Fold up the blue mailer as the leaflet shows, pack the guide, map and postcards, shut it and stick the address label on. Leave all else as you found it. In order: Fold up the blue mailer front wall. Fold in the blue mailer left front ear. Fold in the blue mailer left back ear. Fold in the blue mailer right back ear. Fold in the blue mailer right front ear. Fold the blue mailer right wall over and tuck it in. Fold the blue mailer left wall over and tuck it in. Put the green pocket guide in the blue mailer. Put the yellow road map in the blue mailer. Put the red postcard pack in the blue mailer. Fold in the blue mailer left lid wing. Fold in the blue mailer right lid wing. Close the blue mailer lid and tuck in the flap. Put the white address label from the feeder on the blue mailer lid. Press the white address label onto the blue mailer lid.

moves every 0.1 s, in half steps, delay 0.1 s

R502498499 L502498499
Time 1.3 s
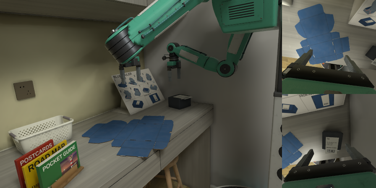C512 R553551588501600500563500577110e623530538 L483535511500600501563499578110e487490417

B499503499
B495510496
B489520492
B484529488
B480538485
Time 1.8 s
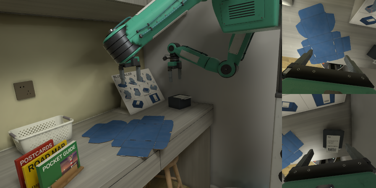C512 R555551584501600499565500576110e623530533 L483535508500600500564500577110e485490414

L501498493 B476546482
B473551479
B472555478
B471558477
B470559476
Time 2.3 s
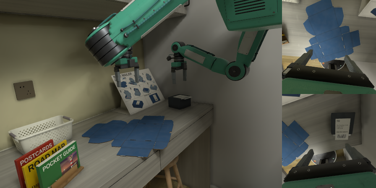C512 R557551558501600500570500571110e623530505 L480535487500600501570500572110e477490396

B470558477
B472555478
B474550480
B477544482
B481536486
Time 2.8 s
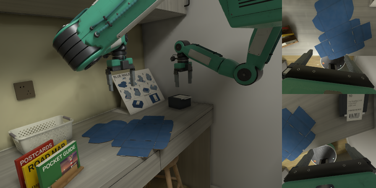C512 R558551530501600500576499565110e619530471 L475535466500600501576499565110e464490376

B486527489
B490518493
B495508496
hold
hold
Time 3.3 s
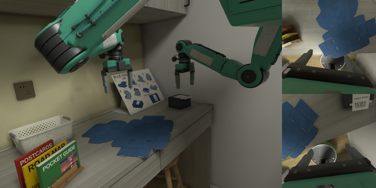C512 R558551520501600500578499563110e616530457 L473535459501600501578499563110e458490367

hold
hold
hold
hold
hold
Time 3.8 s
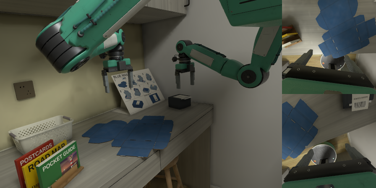C512 R558551521501600500578499563110e616530457 L473535459500600501578499563110e458490367

hold
R503502500 L503500500
R502512499e497512503 L502512499e500514503
R503528497e497530503 L503528497e500532503
R502542499e498542501 L502542499e503544503
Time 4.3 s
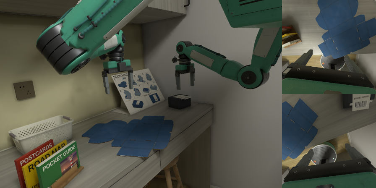C512 R558553521501600500578499563110e616531457 L473538459500600501578499563110e458491367

R500550500e498542501 L500550500e503546503
R502548499e500542500 L503548500e503544503
R504542499e500540503 L504540499e500542503
R504538499e498540504 L502536499e500540503
R502530499e495538507 L502528499e498538504
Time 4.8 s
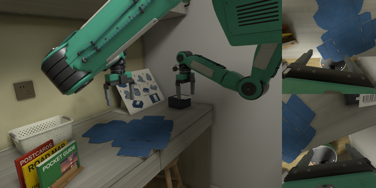C512 R558566521501600500578499563110e617543457 L473551459500600501578499563110e459503367

R502514499e492526506 L502514499e498526504
hold
hold
hold
hold
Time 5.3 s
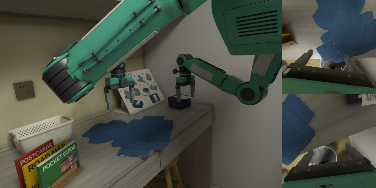C512 R558569521501600500578499563110e616549457 L473553459500600501578499563110e458509367

R516530479528490484490 L509508511501496494500
R529554463557478468500 L517516520503490487500
R517546470566468473500 L521518522503488485500
R492522491567460486500 L519516520501488486500
R467504504564452499500 L518516521501490486500
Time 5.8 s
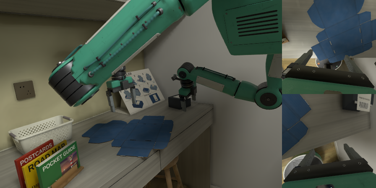C512 R561577516514591540562461568100e630552451 L476557463509600502573492568110e460511369

R447490508558444507500 L516518523501490486497
R433480504550438513500 L516516523501490486500
R427474496544434515500 L517516520501490486500
R425472485537430516500e560478557 L517514520503490487500
R426472473531426516500e555472566 L518514521503490487500
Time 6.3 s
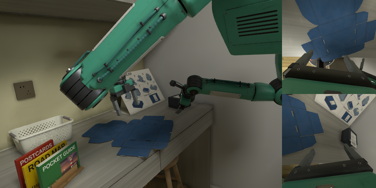C512 R544574516473560576529430565100e649551456 L480562469523597504564482575107e464515373

R432474465524424514500e552466571 L518516521501490486500
R441476458520424512500e547456581 L519518523503488485497
R454476455515422508500e545440603 L519520526502486483500
R469474453508420504500e537422623 L523522530502486480500
R486472465505430496500e522406633 L525524534503484479500
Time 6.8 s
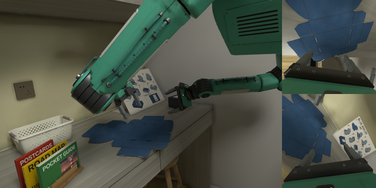C512 R528568505422542546490419557100e663540477 L485567476536593509552472581104e469519377

R499474477503446487500e504394632 L525524534503484479500
R505484478501460473500e478394623 L523524530503484479500
R508496472504470458500 L521522532503484479497
R515512459509476445500 L517518527503486482500
R526524447514478439500 L516514523501488486500
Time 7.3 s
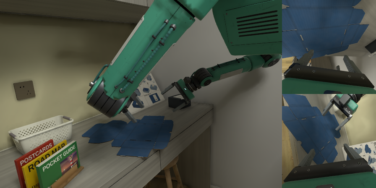C512 R529565497422561513450425543100e662515508 L491574486552583518532461586101e476525383

R538526437517476436500 L514512517501490489500
R544524440518474438500 L510510512502492490477
R529522463514482460500 L505506506
R507520486 L501504502502500499476
R499520498 L500502500
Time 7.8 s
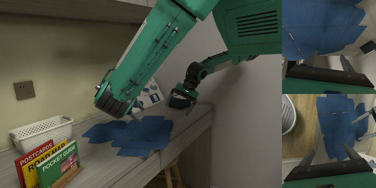C512 R537573484453588512415452523100e644506518 L494577490558578522523458588078e480527386

R497520500 L500504497500498500477
R497520500 L499508496
R499520498 L497510497501500502477
R500522497 L499516498
R502524499 L500524497500500500486
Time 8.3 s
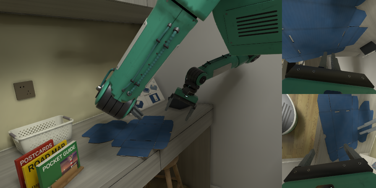C512 R536579484454588512415453522100e643508516 L493579490558578523523458588013e481527386

R502522499 L500542497
R500520500 L500556497
R499512498 L500540497
hold
L500498497
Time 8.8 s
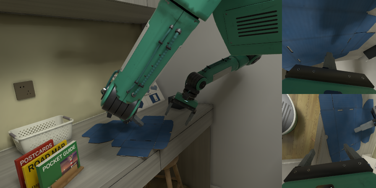C512 R536585484454588512415453522100e642511515 L493590490558578523523458588000e484529388

R503498497
hold
hold
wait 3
R500496497 L502496499
hold
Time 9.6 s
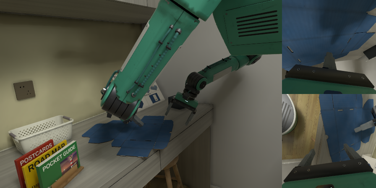C512 R536585484454588512415453522100e643511515 L493590490558578523523458588000e484529388

L500496497
hold
hold
R502508499 L499518496
R502516499 L496536495
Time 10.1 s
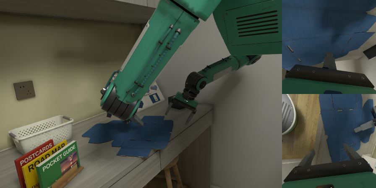C512 R536584484454588512415453522100e643511515 L493589490558578523523458588000e484529387

R502520499 L497534497
R502520499 L502522499
R500518497500498500500 L509512492
R502518499 L516508484
R502520499 L528508474
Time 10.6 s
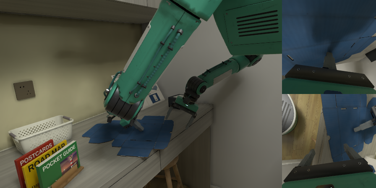C512 R537590484455588512414453522100e642513513 L493596489558578523523457588000e486530389

R500520497 L540506467e500514463
R499518498 L545506463
R500516500 L543506464
R496512501 L535508471
R490508503 L528508477
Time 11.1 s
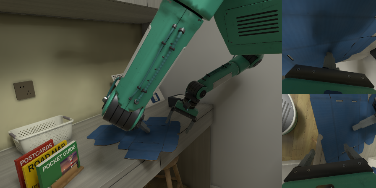C512 R536596484455588512414453522100e642515512 L502596482558578524523457587000e486534379

R484500503 L517510486
R483494504 L510512494
R487482503 L507514496
R491474502500500500494 L509516495
R491468502499500496500 L509516495498500501500
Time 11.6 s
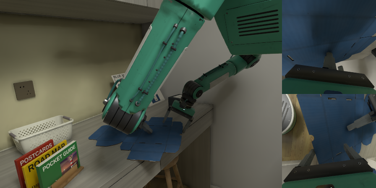C512 R533594485455588512414453522100e638515512 L504596480558578524522457587000e486535377

R487464503498500494483
R478464505497500490500
R470468504495500488476
R467474507492500491500
R468482508487500497474
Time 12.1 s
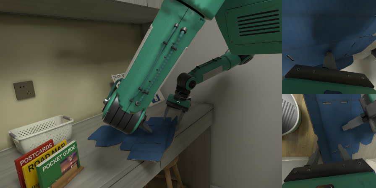C512 R530587486463593509410462523063e632510515 L503596480557579524523457587000e486535376

R472492507487500506500
R472502507487502513490
R464512507487502516500
R458520506489502515500
R470516504493502511500
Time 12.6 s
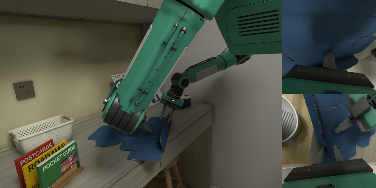C512 R521587488458591497413461528030e629509515 L503596480557579524522457587000e486535376

R492506499498500504500 L512514495
R519498495503500495500 L512512495
R538492492507498486500 L512510495
R538498492506498479500e488482510 L512506495
R529506494505498475500 L510502497
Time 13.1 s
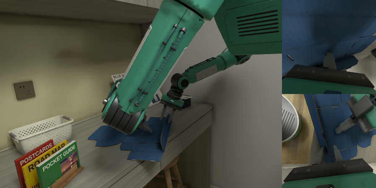C512 R524587487462593498411464528030e629510515 L503596480557579524522457588000e486535376

R523510494504498471500
R523510494504498471497
R524508491504498471500
R523508494504498471500
R515504496503498482500
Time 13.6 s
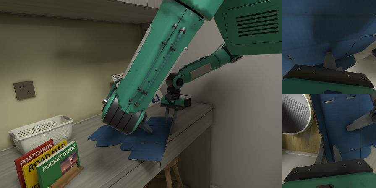C512 R529589486485599501404486525027e621507516 L504596480557579523523458588000e486535376

hold
hold
hold
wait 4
R503500500
hold
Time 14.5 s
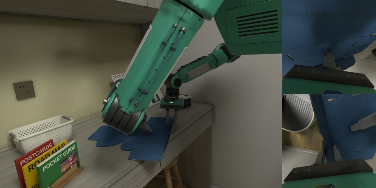C512 R531590485493600502403493524027e617506515 L504596480557579523523457588000e486535376

R502500499
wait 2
R493500501499498496473 L505490493
R487500503499496493500 L504476483498498501500
R490498501499496496500 L504462455502492512500
L504454424503486526500
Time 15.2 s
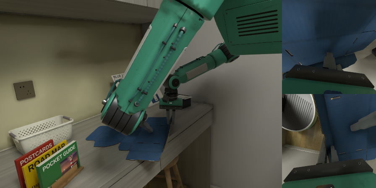C512 R529590486495600501403495523010e615506515 L504594479557579523522458588000e486535374

R506506498 L512454409504484533500
R506510498 L520456408501484536500
L525464411495484541500
L532470416490486545500
L543476420486488543500
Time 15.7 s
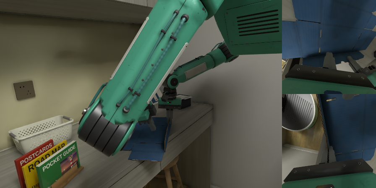C512 R529590486496600501403495522003e614506515 L508583456526592530522464591000e480533347

R504510499 L552482425483490535500
L566504442474496519500
L574530461469500503500
L551558481477502498500e529522528
L516570492e512510505
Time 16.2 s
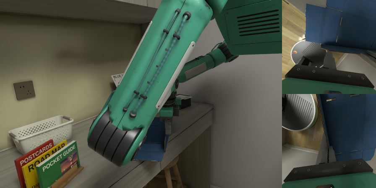C512 R529590486496600501403496522003e614506515 L523582438501599512522488597000e487538346

L471548490499500498500
L439516489
L427500509
L436498535
L449498558504500499500
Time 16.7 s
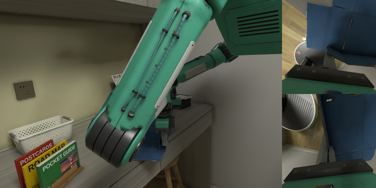C512 R529590486496600501403496522003e614506515 L515592437502600509522491597000e485537344

L468498571513500497500
L493500576520500496500e504504536
L520502574525500495500e514510530
L547500560523500496500e526516522
L561498542519500497500
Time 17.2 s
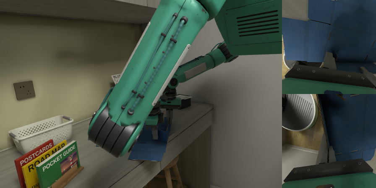C512 R529590486496600501403496522003e614506515 L509593456505598521522478595000e485537353

L545496523512500498500
L513496503503500497500
L468490477493500501500
L436480457484500503510
L430464444487500503500
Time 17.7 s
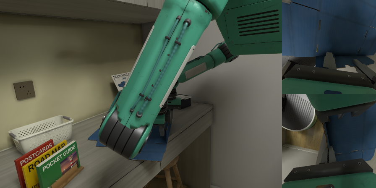C512 R529590486496600501403496522003e614506515 L515591460506596528522472593000e488539354

R503508497 L439454436498500501518
R502492499499500493500 L442454437513500497500e454456413
R499472498498500488500 L434462443522500492511
R494456499497500487500 L422478466527500488500
R494452499497500487500 L413494489527498485507
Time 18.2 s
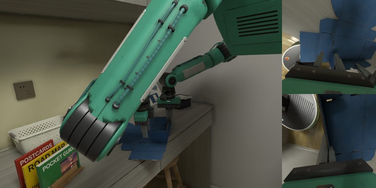C512 R528587486500600500403500522003e612504515 L496581444508595531521468592038e476528335

R496454501498500488500 L413512505526498484500
R497458503497500490500 L421526514524498485500
R498472501498500494500 L452550511515498490500
L482566510507500496500
R504498499 L504550520
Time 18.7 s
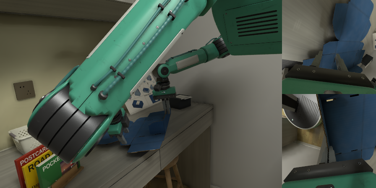C512 R527576486510599498403510522003e607500516 L475586445519584551514447583045e473522325

L511522532
L509504526
hold
hold
hold
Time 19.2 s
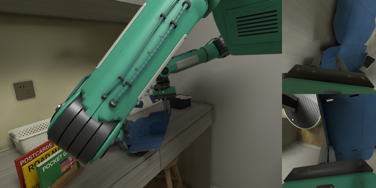C512 R527576487510599498403510523003e607500516 L476593450519584551514446583046e476527331

R505518496501498504500 L505496503
R509536498501498510500 L508494506
R510544497502500512500 L507494505495500497500
R510544497502500512500 L504494505488502492500
R509546498502498509500e510516494 L500488513476504486500
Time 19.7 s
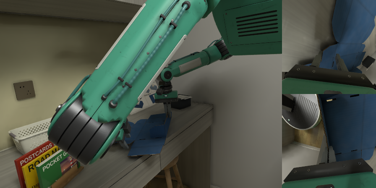C512 R528583486504600499403505523003e610503515 L477593450520584550514447584046e475527332

R506542501501498504500 L502480522464506478496
R503524500 L505478527458508475500
R504510499 L509482529458510475488
L510486528458514475500
L511492525458516475491
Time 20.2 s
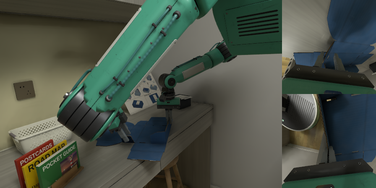C512 R528590486500600500403500524003e612505514 L477589456539590520512473596033e471525353

L509504514461516472500
L507512502466516471476
L506510498479510481500
hold
hold
